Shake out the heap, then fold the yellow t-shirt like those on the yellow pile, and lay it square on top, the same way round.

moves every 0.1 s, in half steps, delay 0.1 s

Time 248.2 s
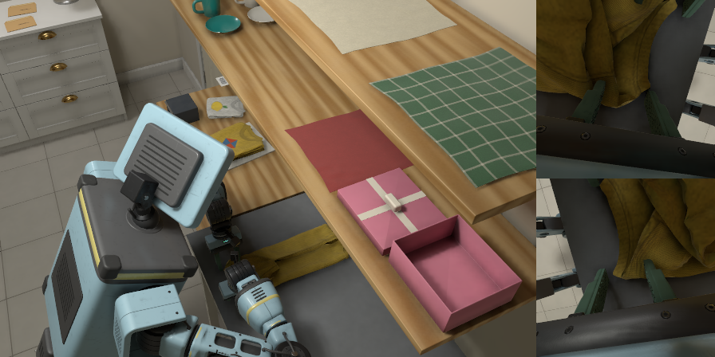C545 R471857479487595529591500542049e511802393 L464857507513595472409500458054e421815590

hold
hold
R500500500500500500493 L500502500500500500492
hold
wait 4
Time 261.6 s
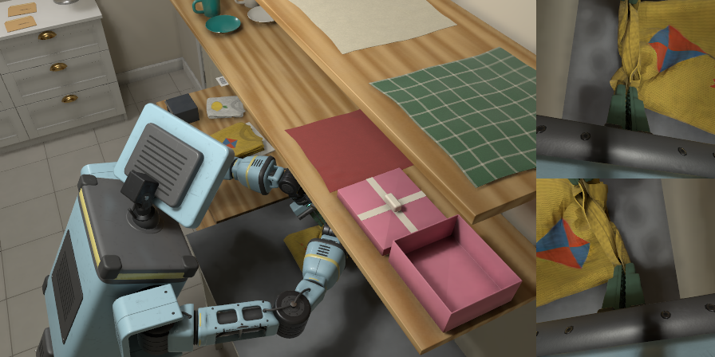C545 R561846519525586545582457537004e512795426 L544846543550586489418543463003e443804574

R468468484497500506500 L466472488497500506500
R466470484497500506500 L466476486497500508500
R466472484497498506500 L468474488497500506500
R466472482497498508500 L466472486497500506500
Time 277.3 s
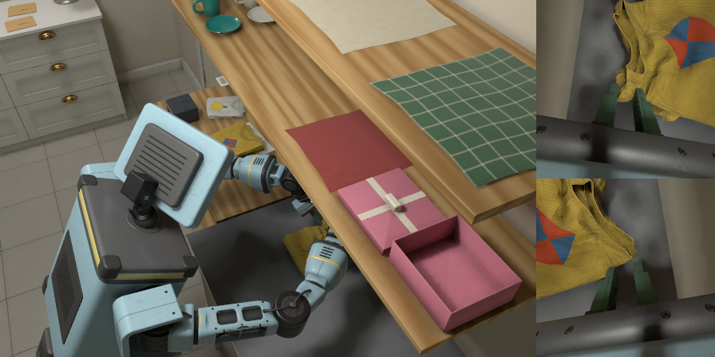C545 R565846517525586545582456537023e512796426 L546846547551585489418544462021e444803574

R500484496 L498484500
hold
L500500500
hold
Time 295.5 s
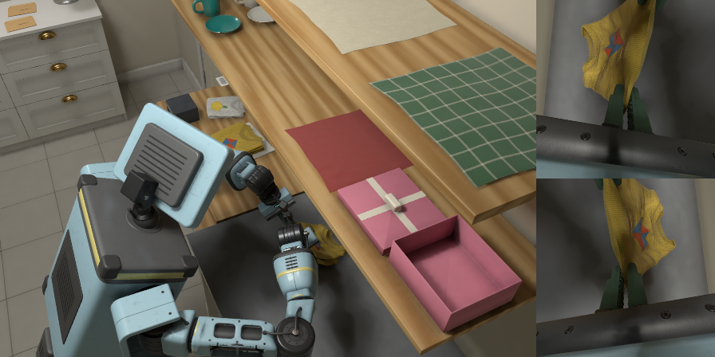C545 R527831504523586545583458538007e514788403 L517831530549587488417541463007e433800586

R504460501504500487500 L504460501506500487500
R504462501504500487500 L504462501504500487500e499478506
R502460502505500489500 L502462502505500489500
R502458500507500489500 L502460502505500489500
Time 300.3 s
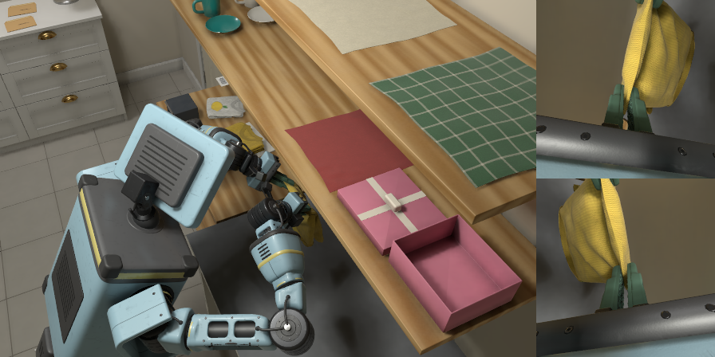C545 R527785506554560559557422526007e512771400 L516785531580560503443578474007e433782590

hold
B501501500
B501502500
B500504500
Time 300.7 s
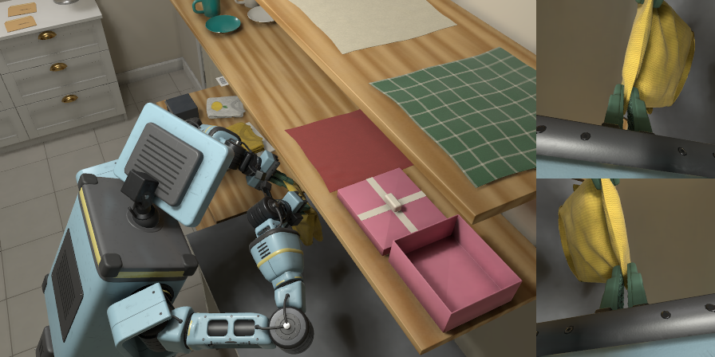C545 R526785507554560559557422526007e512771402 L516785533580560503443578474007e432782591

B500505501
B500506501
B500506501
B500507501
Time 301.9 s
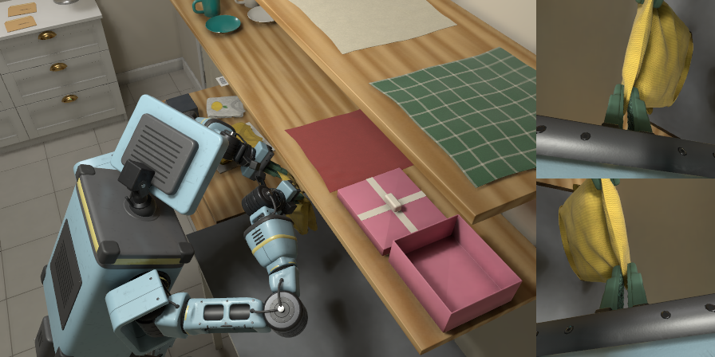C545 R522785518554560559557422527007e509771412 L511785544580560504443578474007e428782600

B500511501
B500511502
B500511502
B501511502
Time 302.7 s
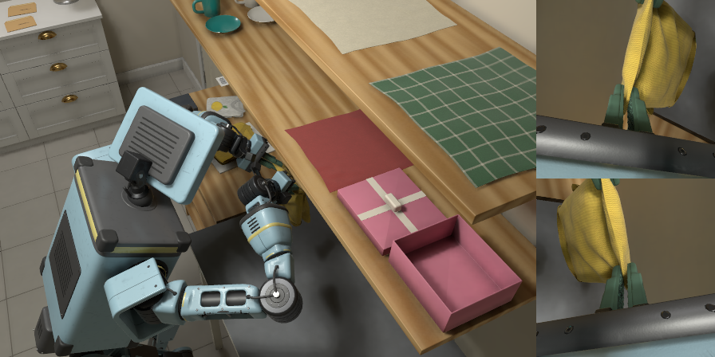C545 R518785527553560560557422528007e506771421 L508785553580560504443578473007e423782609

B500508502
B500508501
B501508501
B501507501
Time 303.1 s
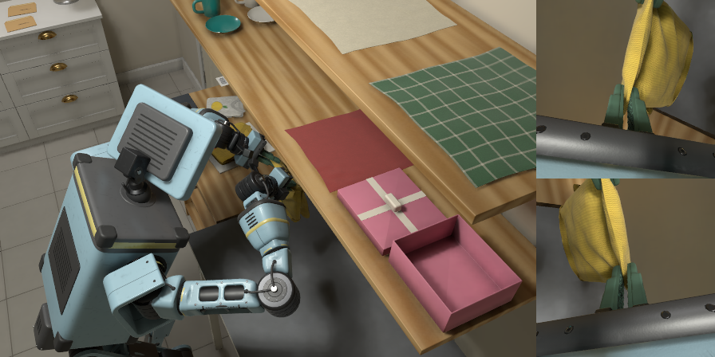C545 R517785531553560560557422528007e505771425 L506785557580560505443578473007e421782612

B500506501
B500505501
B500504501
B500504500
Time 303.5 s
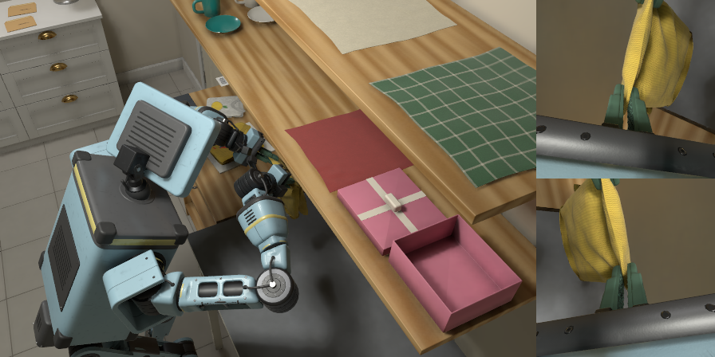C545 R515785534553560560556422528007e504771428 L504785560580560505444578473007e419782615

hold
B500502500
hold
hold
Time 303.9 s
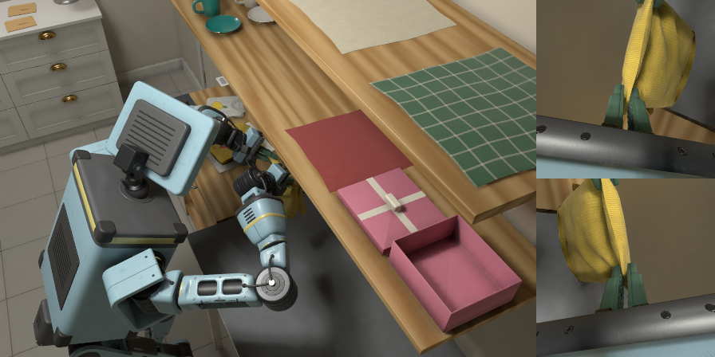C545 R515785535553560560556422528007e504771429 L504785561580560505444578473007e419782616

hold
hold
hold
hold
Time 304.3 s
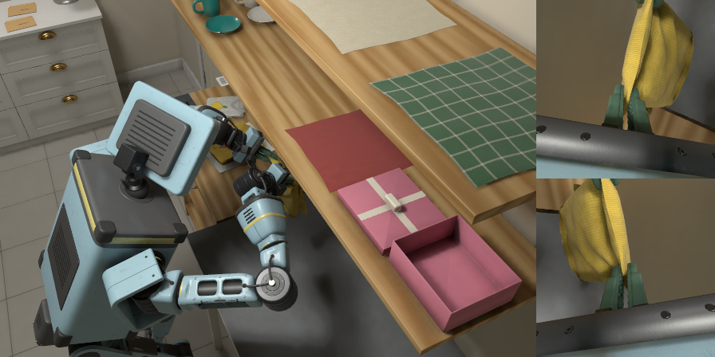C545 R515785535553560560556422528007e504771429 L504785561580560505444578473007e419782616

hold
hold
hold
hold
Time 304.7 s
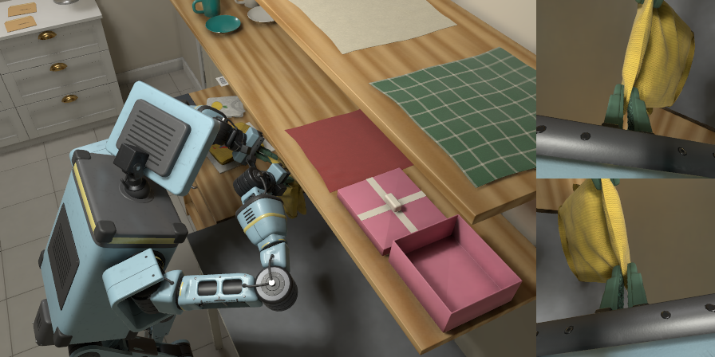C545 R515785535553560560556422528007e504771429 L504785561580560505444578473007e419782616

hold
hold
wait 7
B497502500
B489508502
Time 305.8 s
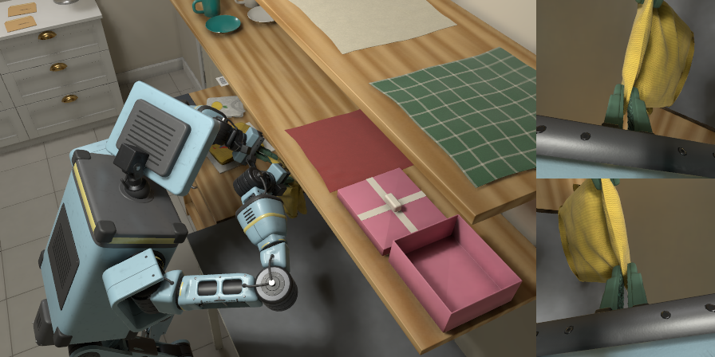C545 R515785535553560560556422528007e504771429 L504785561580560505444578473007e419782616

B477516503
B467523505
B462527505
B464526505
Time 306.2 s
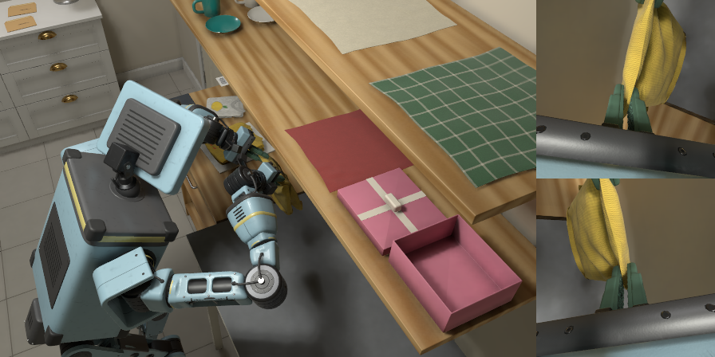C545 R505785538552560561556422529007e494771432 L494785563580560506444578472007e408782618

B472520504
B485511502
hold
B502502500
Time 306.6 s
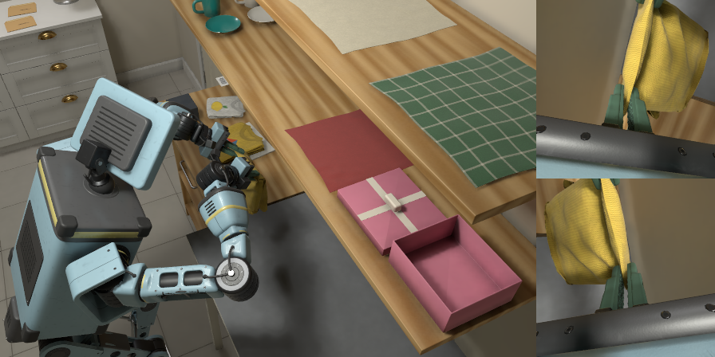C545 R487785542552560561555422529007e479771436 L476785568580559507445578471007e391782621

B503506501
B503511502
B503514503
B503518503
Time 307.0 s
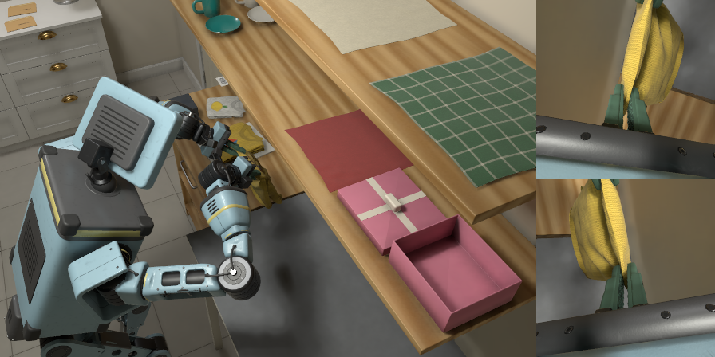C545 R489785544551560562556422529007e479771439 L477785570580560507444578471007e391782624

B504521503
B505524503
B506527504
B506530504
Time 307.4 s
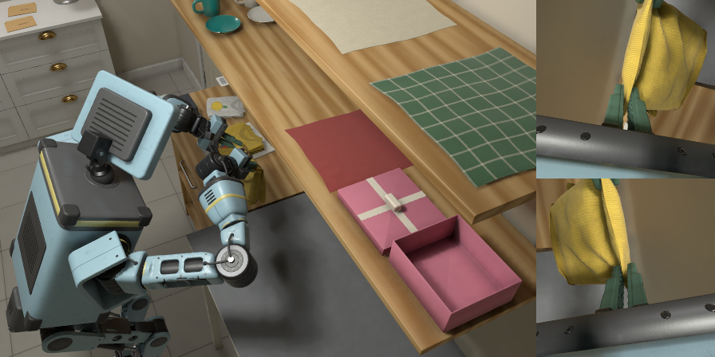C545 R486785554551560562556422530007e478771449 L474785580580560508444578471007e387782633

B506532505
B507534505
B508535505
B508536505
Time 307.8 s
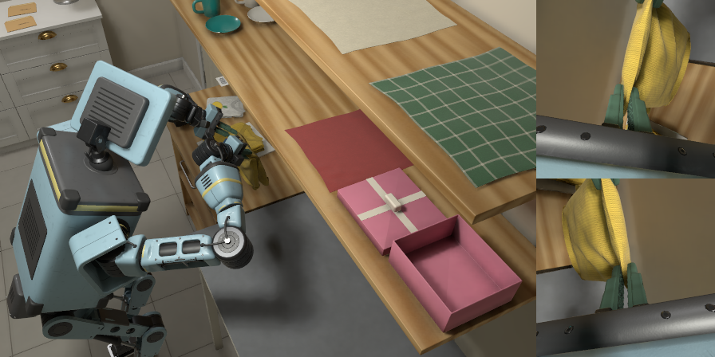C545 R481785568550560563555422530007e474771464 L469785593580560509445578470007e381782647

B508538506
B508539506
B508539506
B508539505
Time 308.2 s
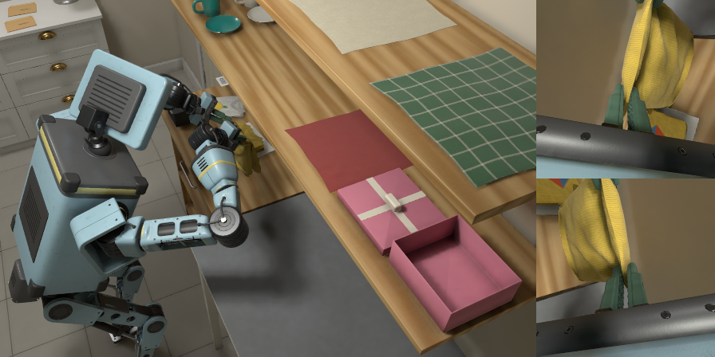C545 R475785588549560564555422531007e470771482 L462785613580560510445578469007e374782663

B508539505
B508538506
B508537506
B508536505
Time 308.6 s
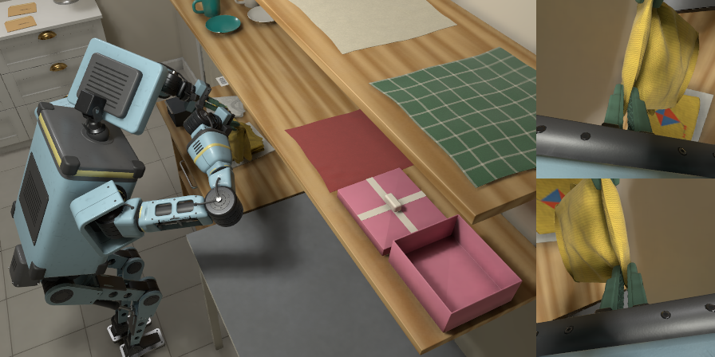C545 R470785604548560564554422532007e466771500 L457785629579560511446578468007e367782680

B507534505
B507532505
B506530504
B506527504
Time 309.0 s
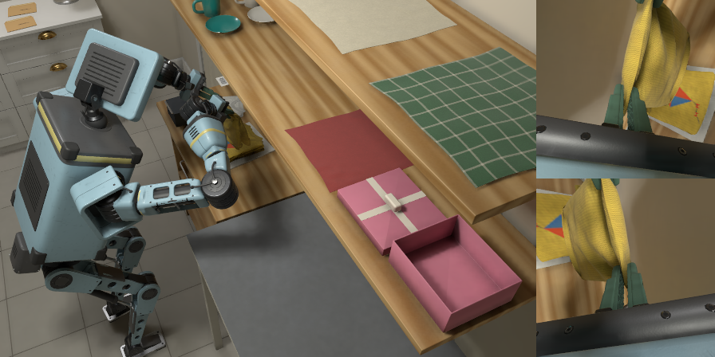C545 R464785622547560565554422533007e462771517 L450785646579560512446578467007e360782695

B505524504
B505521503
B504518502
B503515502
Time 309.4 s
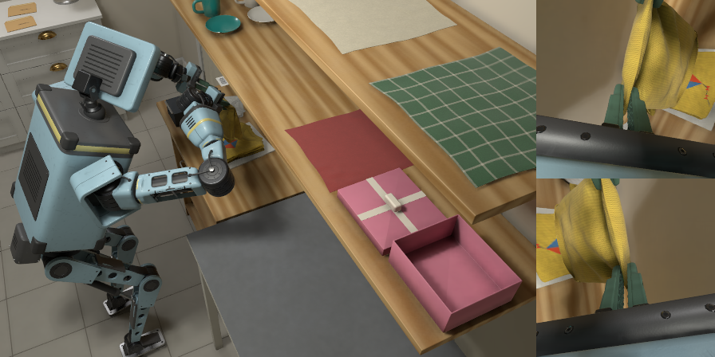C545 R459785635546560565553422534007e459771529 L445785660579560513447578467007e355782706

B502512502
B502508501
B501504501
hold
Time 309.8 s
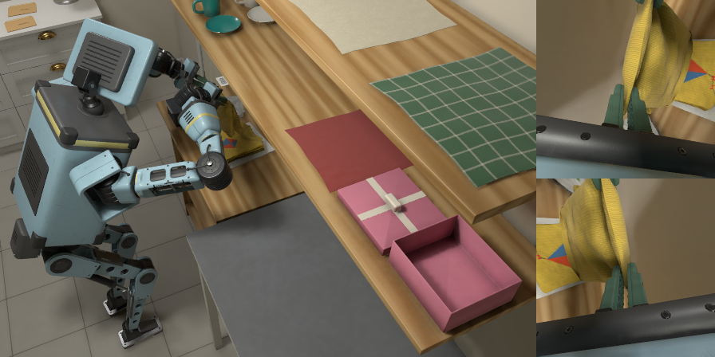C545 R456785641546560566553422534007e457771534 L442785665579560514447578467007e352782711

hold
hold
hold
hold
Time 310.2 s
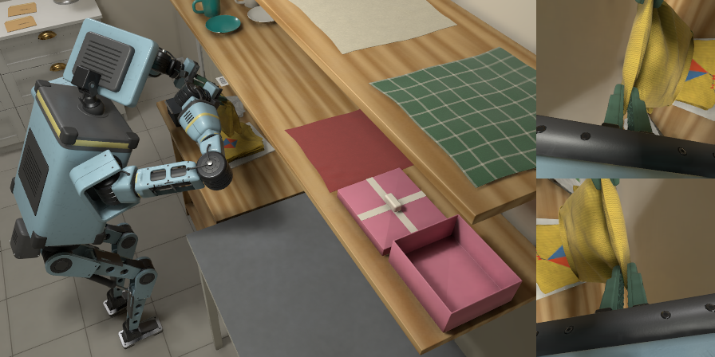C545 R456785641546560566553422534007e457771535 L442785665579560514447578467007e352782711

hold
hold
hold
hold
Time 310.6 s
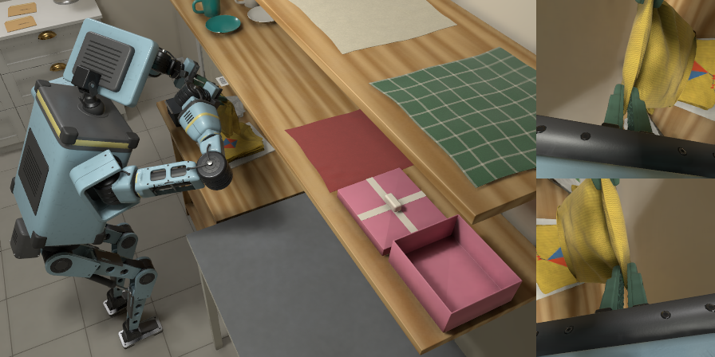C545 R456785641546560566553422534007e457771535 L442785665579560514447578467007e352782711

hold
hold
hold
hold
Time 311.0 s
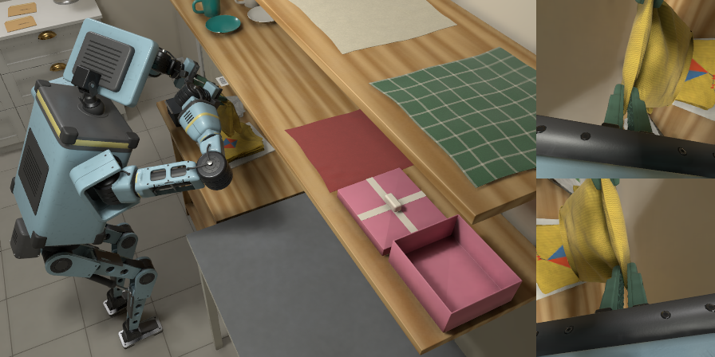C545 R456785641546560566553422534007e457771535 L442785665579560514447578467007e352782711

hold
hold
hold
hold
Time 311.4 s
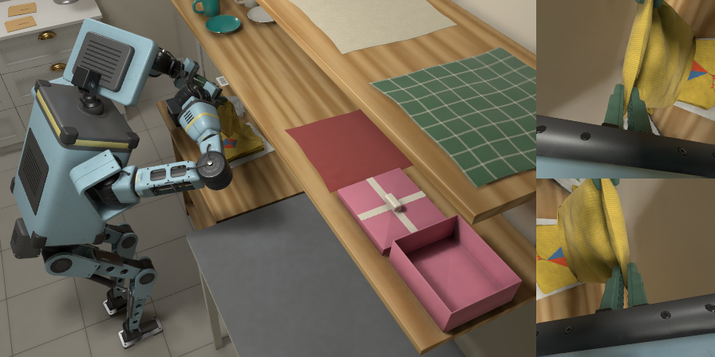C545 R456785641546560566553422534007e457771535 L442785665579560514447578467007e352782711

hold
hold
R517502508 L517502508
R534504516 L534504516
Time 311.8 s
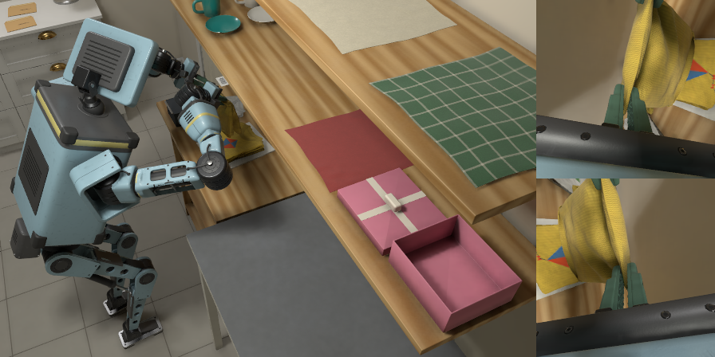C545 R456785641546560566553422534007e457771535 L442785665579560514447578467007e352782711

R543506519 L543506519
R541504519 L541504519
R539502519 L539502519
R539504519 L539502519
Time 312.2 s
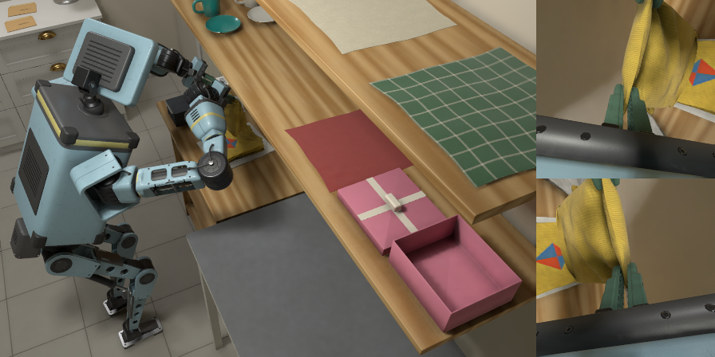C545 R464786645545560566553422534007e457773537 L450786669579560514447578467007e354783709

R540504517 L540504517498498498500
R540506517 L540506517
R539508519 L539510519
R535514522 L535514522
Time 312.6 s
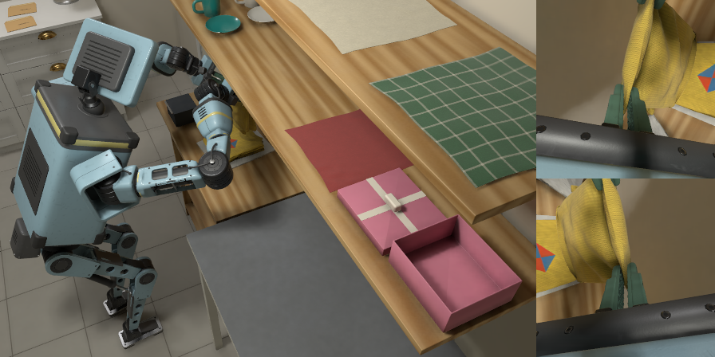C545 R472787649545560566553422534007e457775539 L458787673579560514447578466007e358784707

R535516522e499504512 L533516522
R533518522 L535516522
R535516522 L535516520
R533518520 L533518520
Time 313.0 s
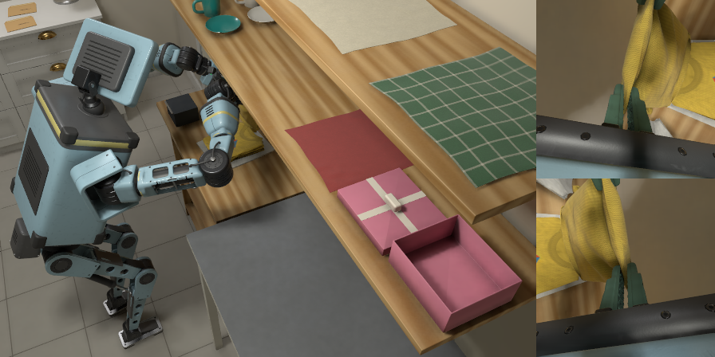C545 R480790654545560566553422534007e457776543 L467790678579560514447578466007e360785705

R524520515 L524520517500500500500
R517522510500500500500 L517522510
R513522508 L513522508500500500500e504500498
R513522508500500502500 L513522508e504502498
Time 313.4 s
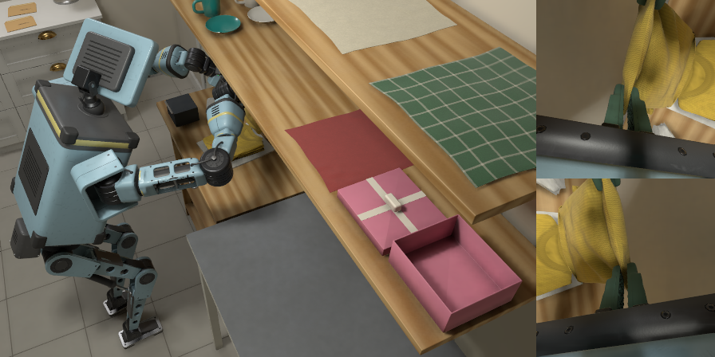C545 R486795657545560566553423534007e457778546 L472795682579560514447577466007e362787703

R513522508 L511520511498500500500
R511524507 L511524507
R504522503498500500500 L506520503498500502500
R500520498498500502500 L498520498
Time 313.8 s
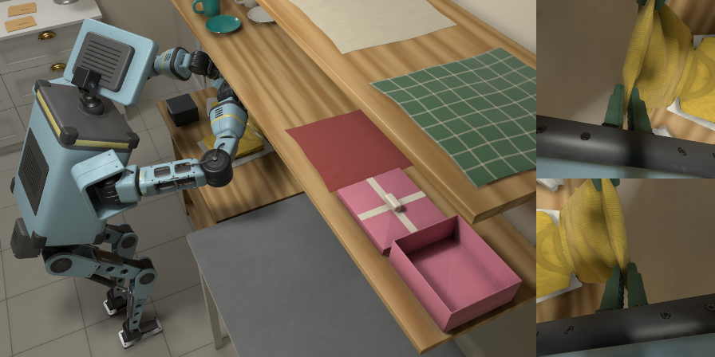C545 R489800659545561566554423534007e457781548 L475800684578561513446577465007e363789703

R496518497498500502500 L494518497498500502500
R496520497498500502500 L494520497
R496520497498500502500 L496520497498500502500
R493520495498500502500 L494520497
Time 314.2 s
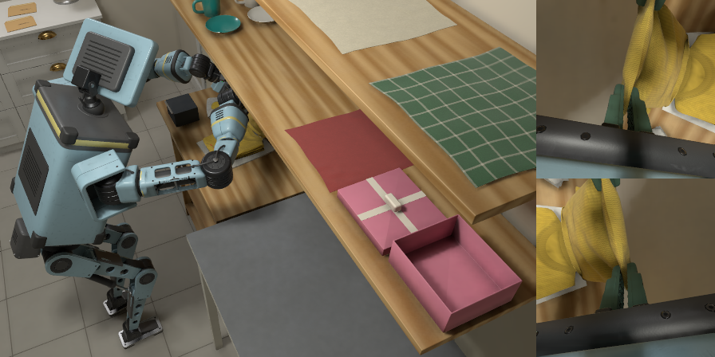C545 R488804659544563565555425536007e457783548 L474804683577563512445575464007e362791703

R487518494498500502500 L489520493498498502500
R483518490498500502500 L483520490498498502500
R480520488498500502500 L480518488499500504500
R480520486499500504500 L480518488
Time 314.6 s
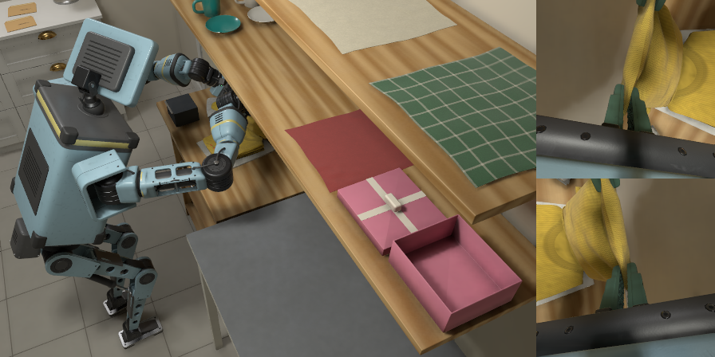C545 R486808658543564564557426536007e457785546 L472808682576564512444574463007e361793704

R482520486499500504500e502500486 L482520488498500502500
R482520488498500502500 L480522488498500502500
R478518489496498502500 L480520488499500504500
R480518488 L480518488499500504500
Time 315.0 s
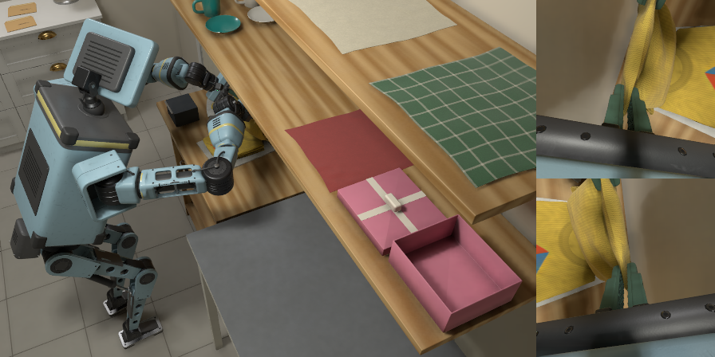C545 R481813654541566563559428537007e458786543 L468813679574566511442572462007e359796705

R480520488498500502500 L480520486496500502500
R480522488499500504500 L480520488498500502500
R480520488 L480520488498500502500
R480520486498500502500 L480520488498500502500
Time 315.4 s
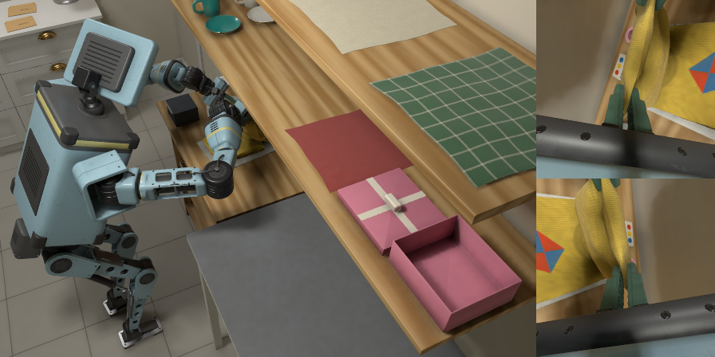C545 R477817652539568562560430539007e458787541 L463817676573568510440570461007e357798706

R482520486496500502500 L480520488498500502500
R482518488 L482518488498500502500e491502505
R487512494498500502500 L489512493
hold
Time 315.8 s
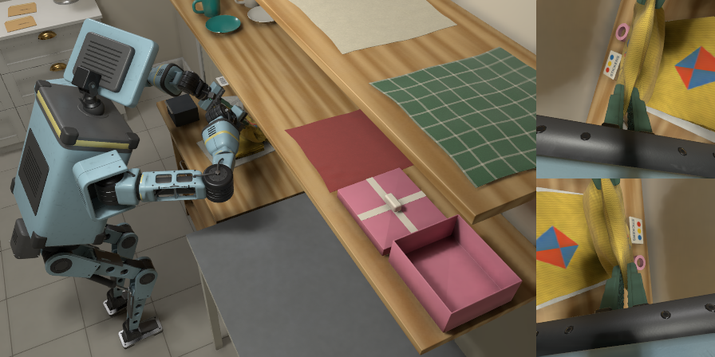C545 R473821649538569561561432540007e458789539 L459821673572569509439569460007e355800707

hold
L500500500
hold
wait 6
R491510495 L491508495498500502500
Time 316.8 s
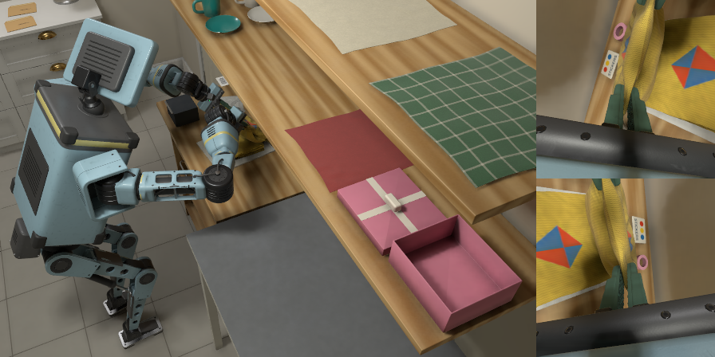C545 R472822649538570561562432540007e458789539 L459822673572569509439568460007e355800707

R485518490500500502500 L483516490
R480522488 L478522489498498502500
R480520488498500502500 L480522488499498504500
R480522488 L480522488499500504500
